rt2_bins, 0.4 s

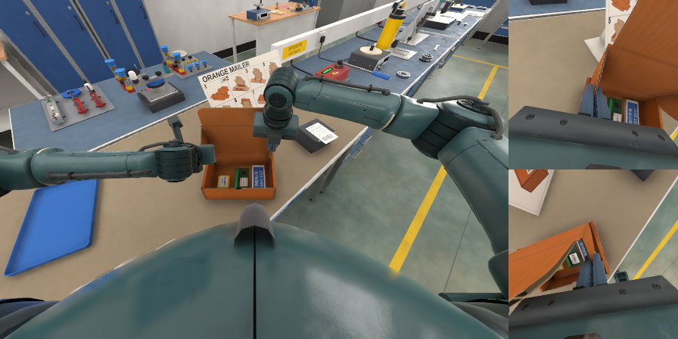R 490 -53 980, 21 0 -98, -10 -99 -3, 3. L 486 160 968, 77 2 -63, 6 -100 3, 3. Base. Head 0 52. Camera 104 0 1361, 62 0 -79, 0 -100 0

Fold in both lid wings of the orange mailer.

0 110 127 110 125 77 130 244 114 129 111 128 78 126 244 128 128 128 128 128
